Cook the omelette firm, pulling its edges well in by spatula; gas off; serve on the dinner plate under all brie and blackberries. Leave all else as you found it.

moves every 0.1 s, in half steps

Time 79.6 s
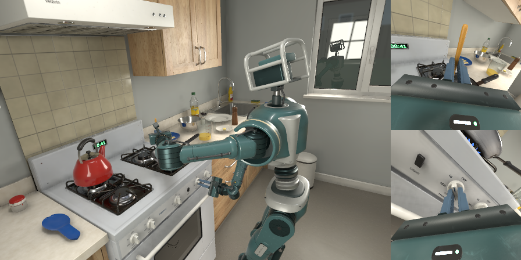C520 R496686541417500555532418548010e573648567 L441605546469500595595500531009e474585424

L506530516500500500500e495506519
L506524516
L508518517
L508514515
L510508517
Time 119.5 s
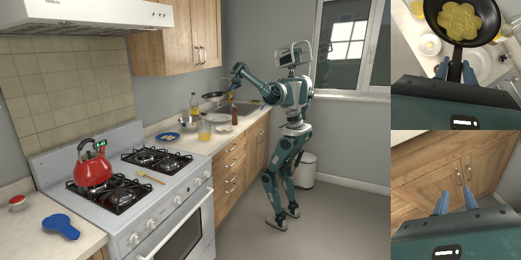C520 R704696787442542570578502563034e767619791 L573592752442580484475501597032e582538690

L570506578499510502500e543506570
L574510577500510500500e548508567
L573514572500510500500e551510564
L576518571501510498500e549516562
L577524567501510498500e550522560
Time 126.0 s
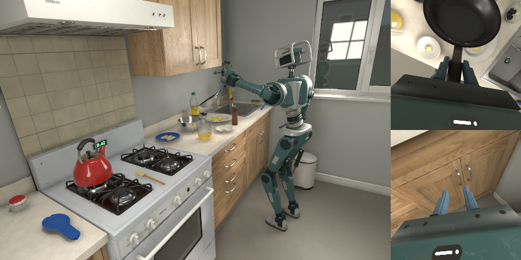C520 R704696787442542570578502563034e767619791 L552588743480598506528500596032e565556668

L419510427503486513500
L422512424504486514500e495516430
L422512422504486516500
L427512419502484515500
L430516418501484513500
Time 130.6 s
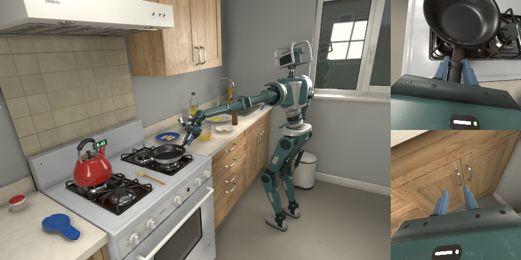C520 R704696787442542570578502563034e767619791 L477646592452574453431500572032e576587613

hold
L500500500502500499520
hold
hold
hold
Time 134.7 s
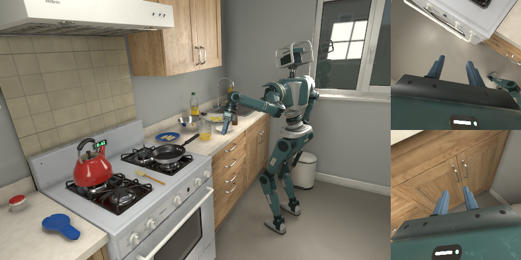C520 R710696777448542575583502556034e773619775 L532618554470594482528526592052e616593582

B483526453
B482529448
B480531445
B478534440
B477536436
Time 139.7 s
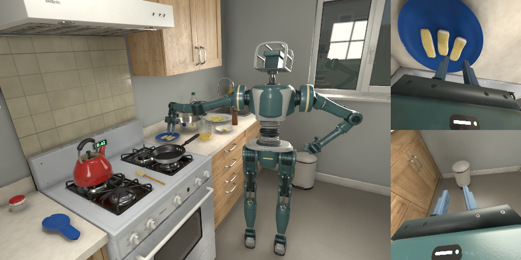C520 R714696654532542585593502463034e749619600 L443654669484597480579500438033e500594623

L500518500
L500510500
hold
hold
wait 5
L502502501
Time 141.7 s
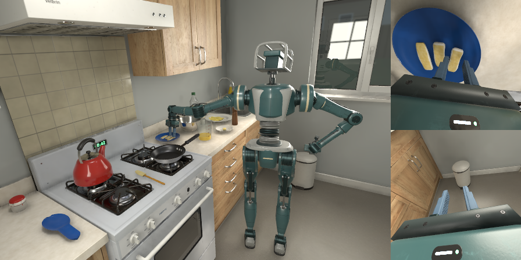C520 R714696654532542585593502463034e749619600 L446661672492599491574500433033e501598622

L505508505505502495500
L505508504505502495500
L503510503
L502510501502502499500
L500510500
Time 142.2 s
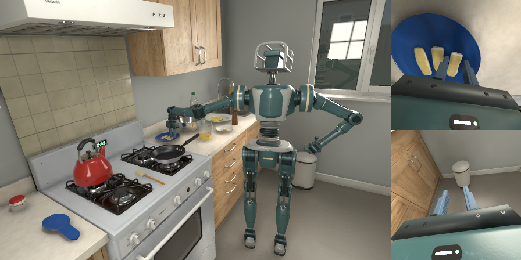C520 R714696654532542585593502463034e749619600 L447664673495600495573500432033e501600622

L500510500
L498510501e500514506
L500500500e500500500
L499498502
hold
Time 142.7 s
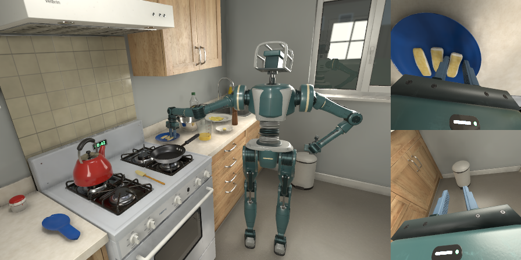C520 R714696654532542585593502463034e749619600 L447665673495600495573500432033e501600622

L499500502
hold
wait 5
L500498500501500498500
L502500499
L502504501
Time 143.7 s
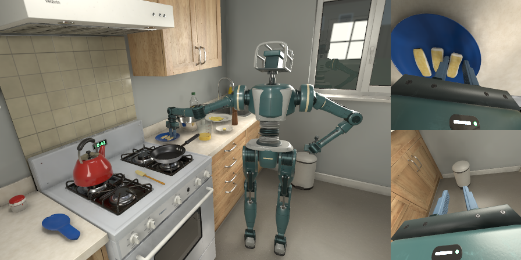C520 R714696654532542585593502463034e749619600 L447665673496600495573500432033e501600622

L500506500
L500500500
hold
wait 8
L501500498
L503500497
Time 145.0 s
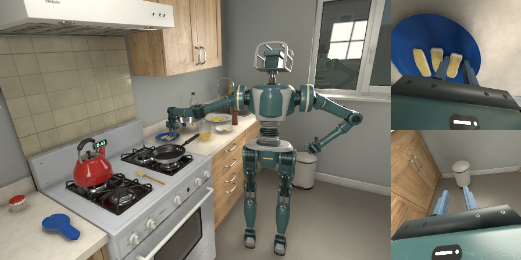C520 R714696654532542585593502463034e749619600 L447665673496600495573500432033e501600622

L504500495498500501500
hold
hold
L501502498
L500502500
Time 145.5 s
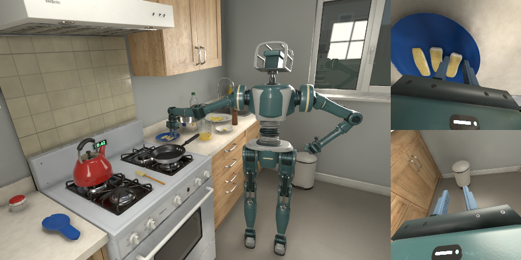C520 R714696654532542585593502463034e749619600 L448665672495600494573500432033e501600621

L499504502
L498506501
L500500500
hold
hold
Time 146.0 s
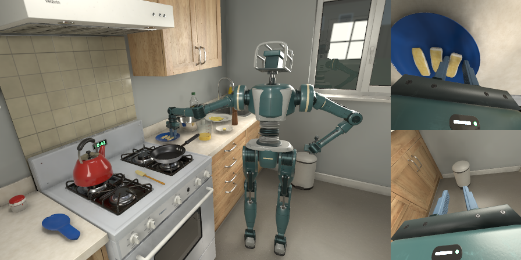C520 R714696654532542585593502463034e749619600 L448665672495600494573499432033e501599622

hold
hold
hold
L498500501
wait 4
L499500502500500500494
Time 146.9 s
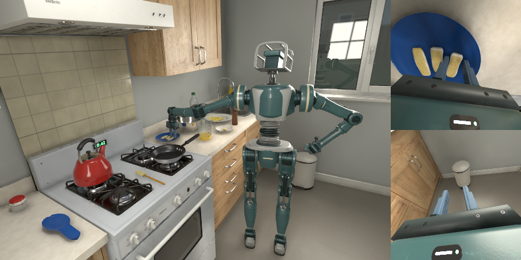C520 R714696654532542585593502463034e749619600 L447665672495600494573500432033e501599622

L497500503
hold
L499502502
L499504502
L500504500
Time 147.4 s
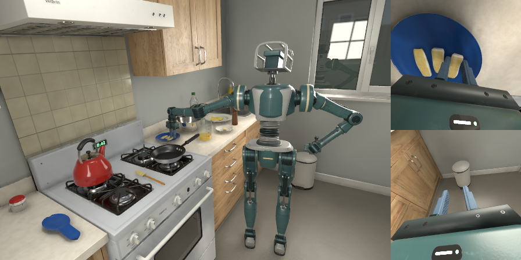C520 R714696654532542585593502463034e749619600 L447665673495600494573499432027e501600623

L500504500
L500504500
L500504500
hold
L500500500
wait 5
L500500500500500500490
hold
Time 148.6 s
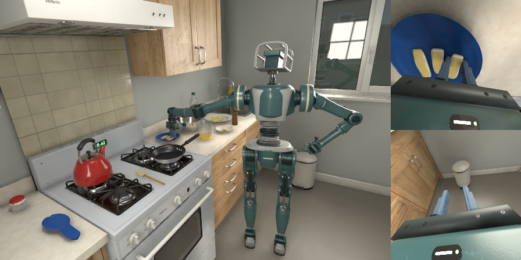C520 R714696654532542585593502463034e749619600 L447666673495600494573500432022e501600623

hold
hold
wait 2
L500488500
L500472500
L501452502500502500500
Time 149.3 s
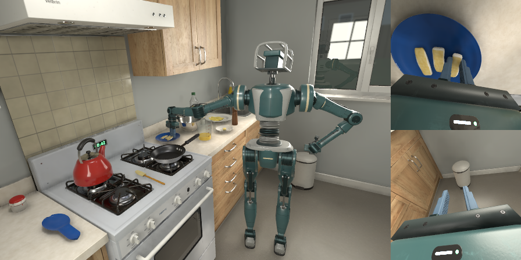C520 R714696654532542585593502463034e749619600 L447663673495600494573500432019e501598622

L503438505500506500500
L508426517500518500500e499478498
L515420529501530498500
L524422540501536498500
L534428549500538500500
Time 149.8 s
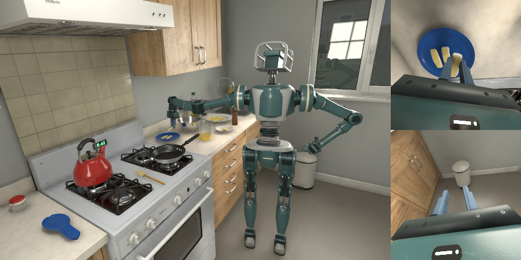C520 R714696654532542585593502463034e749619600 L450643679495600496558500419018e499591623

L542434557500538500500
L550440568500538500500e491486526
L554450573500538500500e489480532
Re501498502 L559456577500538500500e489468539
L565462580498538499500e490466543
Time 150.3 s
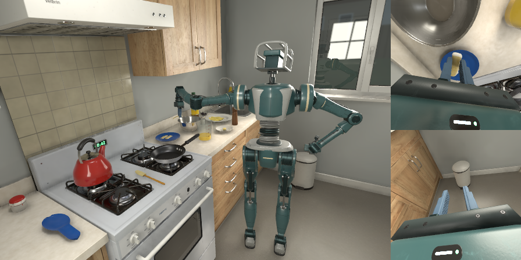C520 R714696654532542585593502463034e749619601 L463627697493600498525500403018e497584630

L567470581501536498500e490470551
L568476583501536498500e491480554
L570482584501536498500
L572488585500536500500
L572494585500534500500
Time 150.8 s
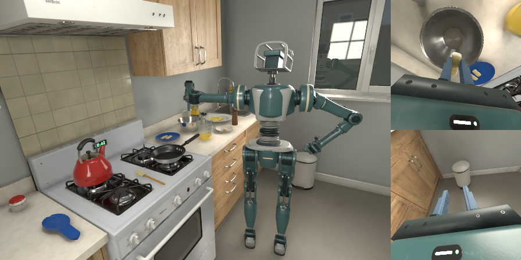C520 R714696654532542585593502463034e749619601 L482621719493600500491500400018e494579646

L570502582500534500500
L572506583501536498500
L572512583501536498500
L572518583500534500500
L573526581502536501500
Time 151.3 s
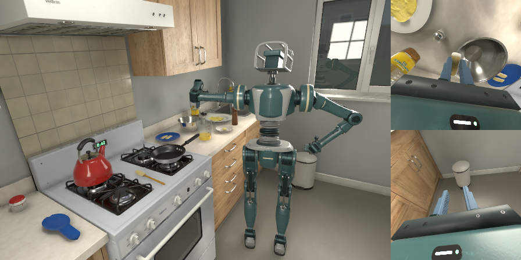C520 R714696654532542585593502463034e749619601 L501623742493600502459499409018e496581668

L572532578502536499500
L568538575501536498500
L569544573500538500500
L567552571500538500500
L564560568502536501500
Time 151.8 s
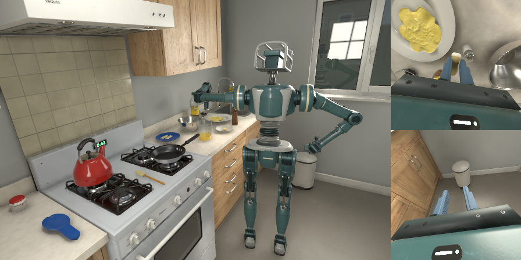C520 R714696654532542585593502463034e749619601 L521634762495600504430500429018e504587688

L560568560502536501500e536518558
L555572555500538500500
L547572546501532498500
L536572533500524500500
L518558517502514501500
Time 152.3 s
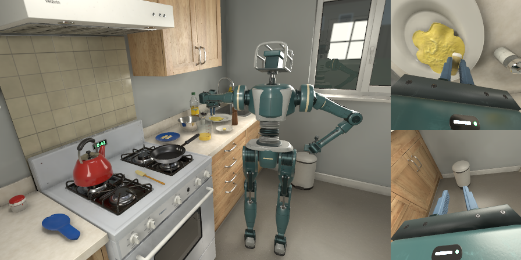C520 R714696654532542585593502463034e749619601 L534653776497600505411500454018e514593702

L507544506
L500532500
L500522500500500500500
L500510500
L500502500
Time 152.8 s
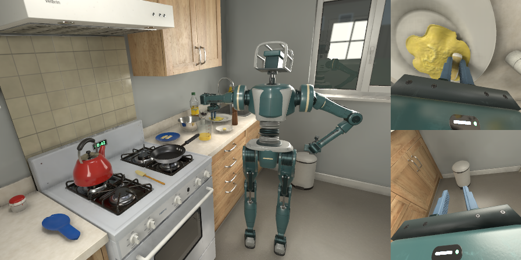C520 R714696654532542585593502463034e749619601 L535661777497600506410500456018e516596703

hold
hold
L500500500500500500515
hold
hold
hold
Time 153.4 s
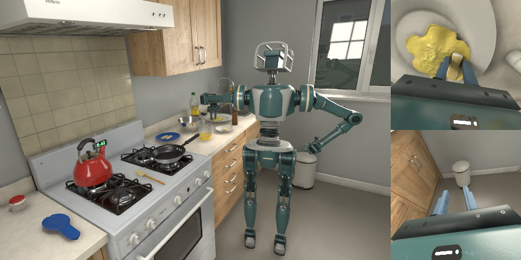C520 R714696654532542585593502463034e749619601 L535661777497600506410500456033e515596703

hold
hold
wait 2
L500486500
L500472500
L497454497500492500500
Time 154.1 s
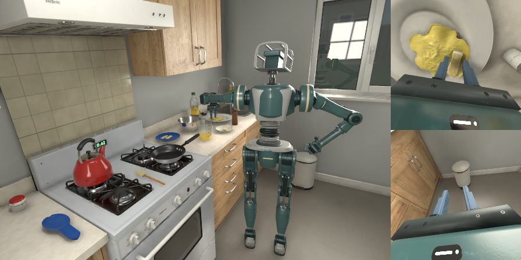C520 R714696654532542585593502463034e749619601 L535657777497600506411500455033e515595703

L491442493500484500500
L483440485502474501500
L476446475501466502500
L467448464501464502500
L460452456502464501500
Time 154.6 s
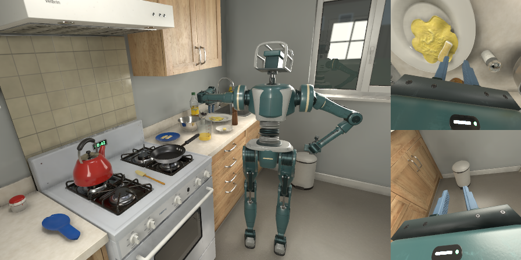C520 R714696654532542585593502463034e749619601 L530643771494600506424500435033e510590697

L452456447501464498500
L446458441500464500500
L443462436500464500500
L440464431502464501500
L435470428502464501500
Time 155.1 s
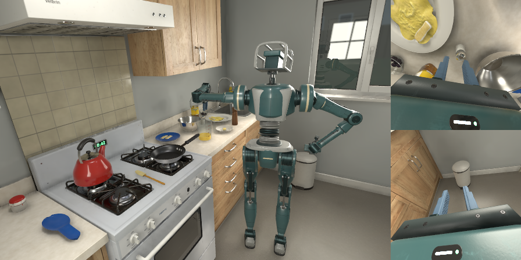C520 R714696654532542585593502463034e749619601 L514631753492600506454501411033e500585680

L432474425501464498500
L432476423501464498500
L432480423500464500500e483490420
L428486422500464500500e489492422
L428492424501464498500
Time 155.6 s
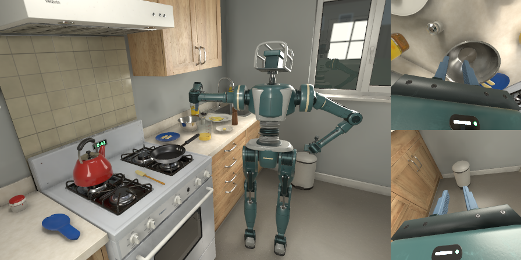C520 R714696654532542585593502463034e749619601 L495626732492600504486503401033e495580658

L426494423501464498500
L428498424500464500500
L429504426500464500500e504494441
L429508428501464498500e506502441
L430512431501464498500
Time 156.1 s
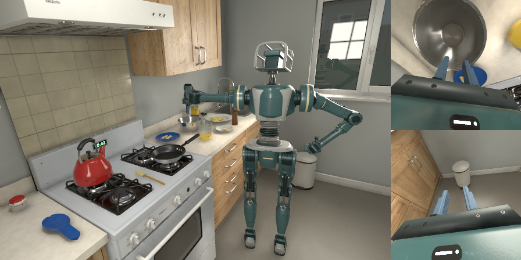C520 R714696654532542585593502463034e749619601 L476627712493600502521503402033e495578639

L430516431498464499500
L433522434498464499500
L434526438500464500500e506506472
L435532442500464500500e503514480
L437538443498464499500
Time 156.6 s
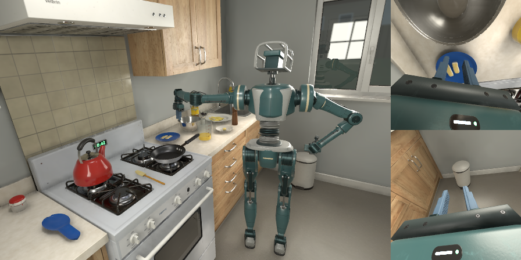C520 R714696654532542585593502463034e749619601 L458635694494600498553502415033e497579630

L440542448498464499500
L443546451500464500500
L446550456500464500500
L449556461498466499500
L457562469498470499500e495526517
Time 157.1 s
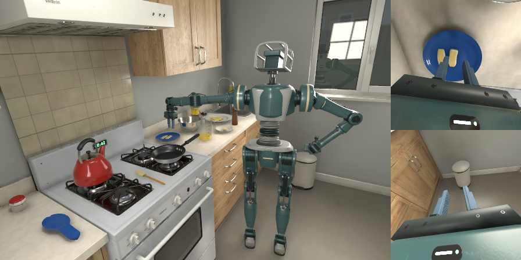C520 R714696654532542585593502463034e749619601 L444647683496600496576500435033e497582631

Re501500498 L469564479499478502500e496532515
L483552487499488502500
L495534496
L500520500
L500510500500500500500
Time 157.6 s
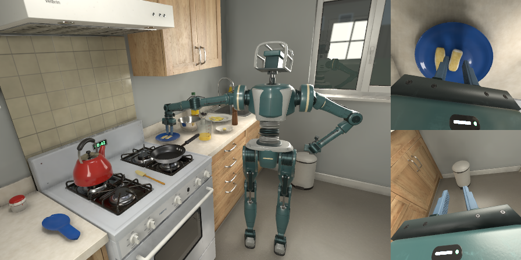C520 R714696654532542585593502463034e749619601 L440660680496600495583500444033e496587634

hold
hold
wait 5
L500502500
L498508499
L498510499
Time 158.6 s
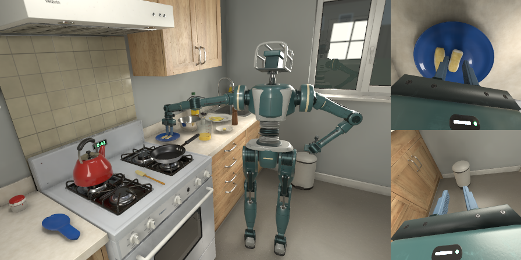C520 R714696654532542585593502463034e749619601 L440661680496600495583500444033e496588634

L501512498
L501512498
L501510498
L500510500
L500512500
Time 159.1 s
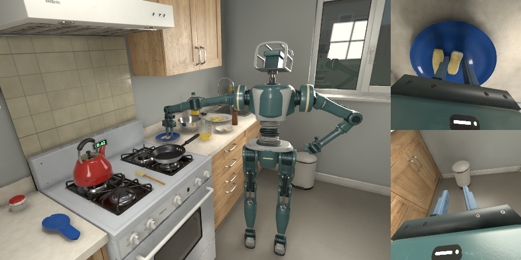C520 R714696654532542585593502463034e749619601 L440664679496600495583500444033e496589634

L500510500
L500508500
L500508500
L500508500
L500506500
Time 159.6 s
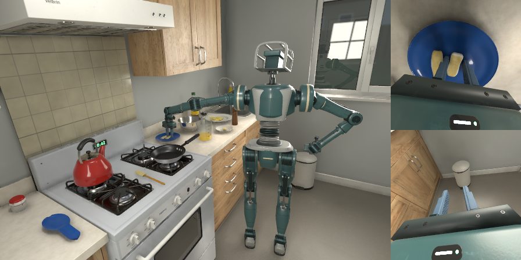C520 R714696654532542585593502463034e749619601 L440666679496600495583500444033e496590635

L500500500
hold
hold
hold
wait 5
L500500500500500500485
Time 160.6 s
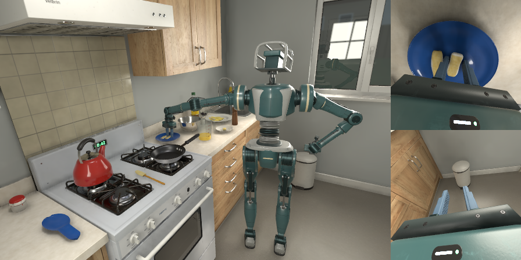C520 R714696654532542585593502463034e749619601 L440666679496600495583500444033e496590635

hold
hold
hold
L500500500500500500497
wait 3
L500486500
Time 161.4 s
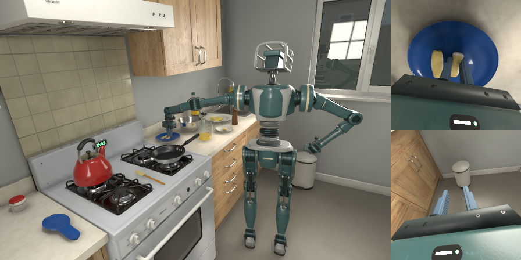C520 R714696654532542585593502463034e749619601 L440665679496600495583500444018e496590635

L500472500
L501454502
L507440504500502500500
L518424509500504500500
L531414517500506500500e505466481
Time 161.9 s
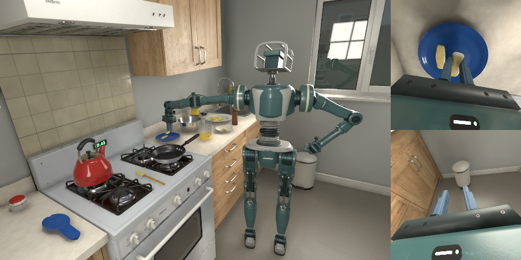C520 R714696654532542585593502463034e749619601 L441652680496600495582500443018e496583632

L533430522500506500500e504480487
L519468514e501490496
Le500498500
hold
hold
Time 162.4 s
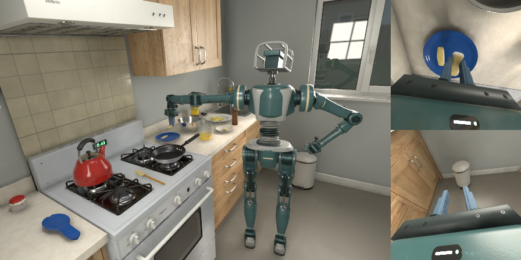C520 R714696654532542585593502463034e749619601 L446642683496600495580501441018e497580630

L500500500
hold
L509488507
L524472517500502500500
L545458531500504500500
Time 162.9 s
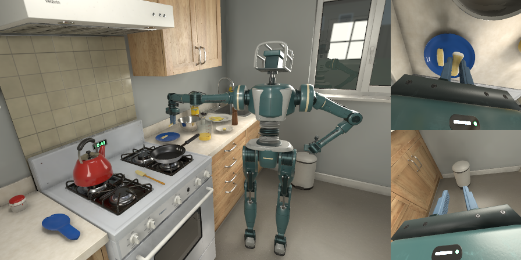C520 R714696654532542585593502463034e749619601 L449638686495600495580501440018e497579630

L564450545500504500500
L574452556501504498500e500486508
L578462563501504498500e497492520
L581472566e492500529
L581480566498502499500
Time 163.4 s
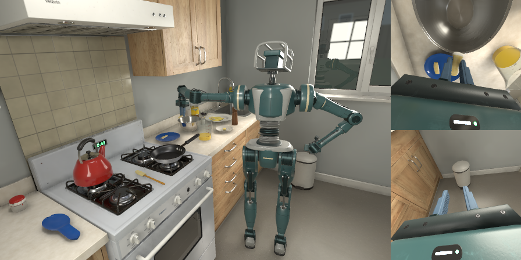C520 R714696654532542585593502463034e749619601 L470627702495600495578500437018e497576633

L582486569500502500500
L582492571501502498500
L584496571
L582502571e494514565
L581506573
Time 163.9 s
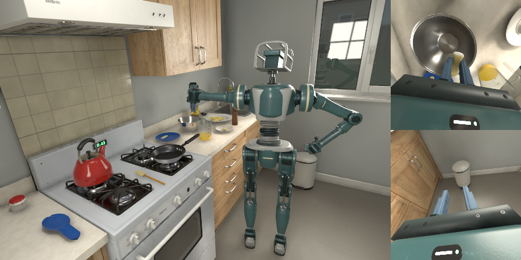C520 R714696654532542585593502463034e749619601 L492626721496600495577500436018e495576648

L581508573
L581512573
L579516572
L578520572501498498500
L578522572
